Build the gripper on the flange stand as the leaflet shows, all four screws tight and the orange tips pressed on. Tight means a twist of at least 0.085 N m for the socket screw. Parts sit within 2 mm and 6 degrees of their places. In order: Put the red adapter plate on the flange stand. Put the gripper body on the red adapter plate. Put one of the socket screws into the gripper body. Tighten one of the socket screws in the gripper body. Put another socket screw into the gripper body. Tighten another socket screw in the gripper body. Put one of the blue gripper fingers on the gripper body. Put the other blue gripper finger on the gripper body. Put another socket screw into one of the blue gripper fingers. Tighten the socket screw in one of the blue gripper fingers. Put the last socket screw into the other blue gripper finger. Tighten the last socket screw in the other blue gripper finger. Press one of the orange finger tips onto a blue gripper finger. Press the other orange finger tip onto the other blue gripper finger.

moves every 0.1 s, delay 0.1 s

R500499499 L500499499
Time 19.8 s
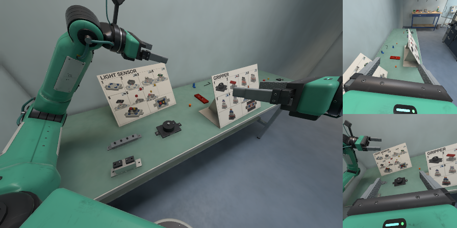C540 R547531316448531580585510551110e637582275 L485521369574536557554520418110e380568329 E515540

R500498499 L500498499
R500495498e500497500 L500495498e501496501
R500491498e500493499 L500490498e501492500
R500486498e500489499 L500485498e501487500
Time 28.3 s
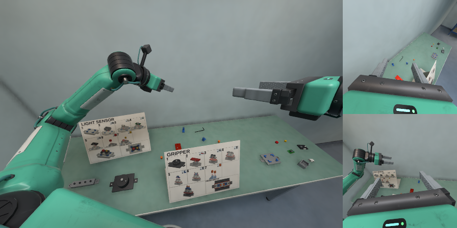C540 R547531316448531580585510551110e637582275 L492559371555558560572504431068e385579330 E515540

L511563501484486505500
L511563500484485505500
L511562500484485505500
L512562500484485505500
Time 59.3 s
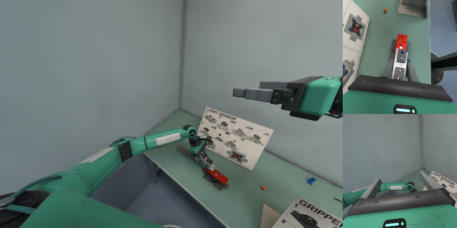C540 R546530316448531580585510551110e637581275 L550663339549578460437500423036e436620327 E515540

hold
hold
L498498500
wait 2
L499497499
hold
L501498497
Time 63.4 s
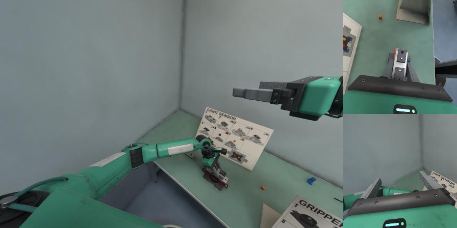C540 R546530316448531580585510551110e637581275 L567670325549578460436501423036e450625322 E515540

hold
L499499499500500500514
L499499499500500500511
hold
hold
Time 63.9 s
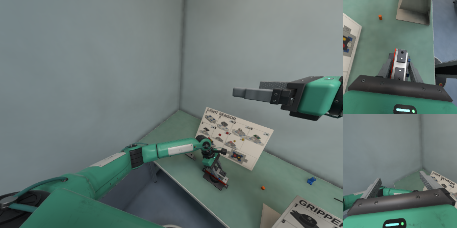C540 R546530316448531580585510551110e637581275 L567670325549578460436501423047e450625322 E515540

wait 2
L497494501
L496488502
L494480504
L490475507500500501500
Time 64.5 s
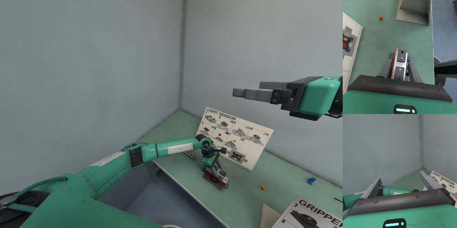C540 R546530316448531580585510551110e637581275 L566668326549578460436501423047e450624323 E515540

L481474518503500505500
L472478529507500508500
L463488539510500512500
L456499546512500515500
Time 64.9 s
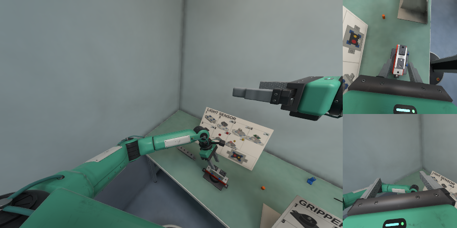C540 R546530316448531580585510551110e637581275 L559658333544582464436501423047e445617329 E515540

L453506550513500517500
L453510551514500517500
L453514550514500517500
L455517547513501516500
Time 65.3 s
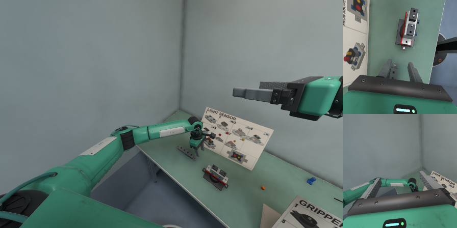C540 R546530316448531580585510551110e637581275 L541660353524595481436500423047e439607336 E515540

L462521539512501514500e500493504
L471525530510500512500
L483526517507500508500
L492523507
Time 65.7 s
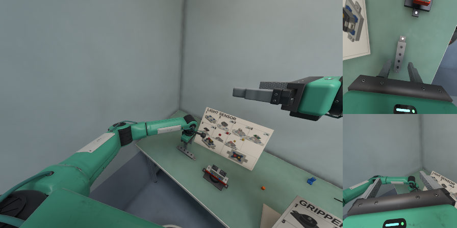C540 R546530316448531580585510551110e637581275 L525669370503600497436499423047e438603338 E515540

L497514500
L499505499
hold
hold
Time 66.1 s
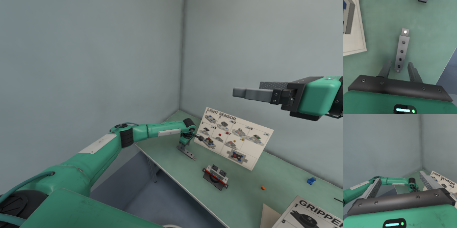C540 R546530316448531580585510551110e637581275 L523676372500600499436500423047e438605337 E515540

hold
hold
hold
L500499499
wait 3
L497512498500499500480
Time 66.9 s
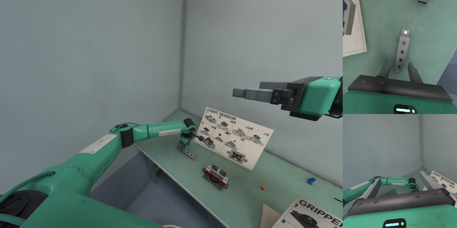C540 R546530316448531580585510551110e637581275 L524676372500600500436500423047e439605337 E515540

L496523496
L496523496
L499513498501500500500
L499508499
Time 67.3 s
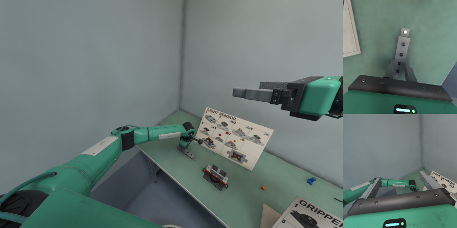C540 R546530316448531580585510551110e637581275 L523684371500600499436499423027e439607335 E515540

L499507499
L499505499
hold
hold
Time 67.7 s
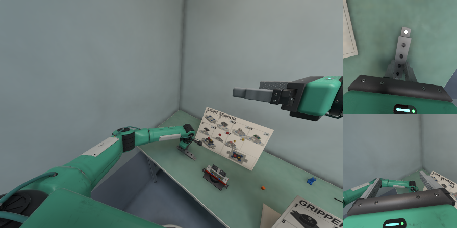C540 R546530316448531580585510551110e637581275 L523687371500600500436500423027e440609335 E515540

hold
L499499499500500500473
hold
hold
hold
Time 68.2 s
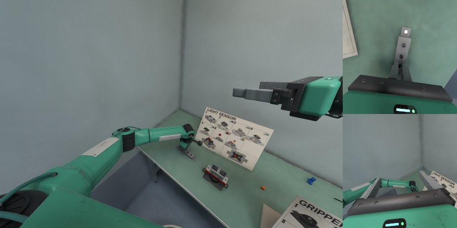C540 R546530316448531580585510551110e637581275 L523687371500600500436500423009e440609335 E515540

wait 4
L499493499
L499486499
L499477500
L499471500
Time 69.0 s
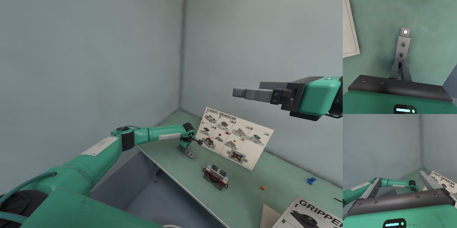C540 R546530316448531580585510551110e637581275 L523683371500600500436500423009e439608335 E515540

L499464500
L499459499
L499454499
L498452499
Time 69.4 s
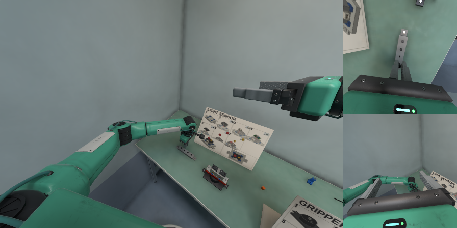C540 R546530316448531580585510551110e637581275 L523668371500600500436500423009e437602338 E515540

L499451499e498483507
L499451499
L499456499
L499463500
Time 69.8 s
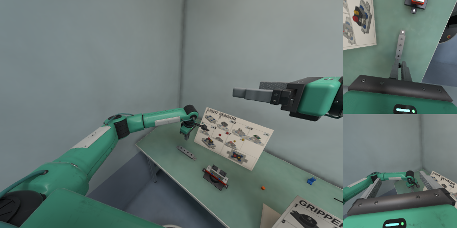C540 R546531316448531580585510551110e637581275 L523648371500600500436500423009e434594342 E515540

L499471499
L499478499
L499487499
hold
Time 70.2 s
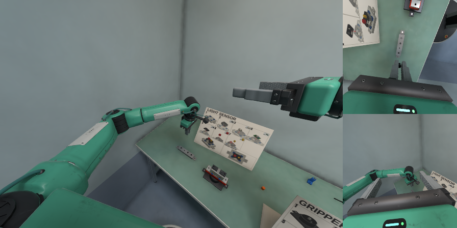C540 R546531316448531580585510551110e637581275 L523636371500600500436500423009e434588344 E515540

L499499499
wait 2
B500496494
B500490484
B500482473
